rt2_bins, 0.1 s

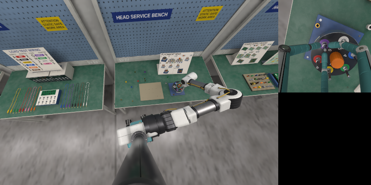R 340 -614 126, 3 0 -100, 95 -32 3, 20, tips 0 -17 199, 14 8 200, -14 8 199. Base. Camera 29 -29 1181, 35 -9 -93, -26 -96 -1

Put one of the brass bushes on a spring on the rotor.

0 123 136 129 129 130 115 225 128 128 128 128 128 128 128 128 128 128 128 128
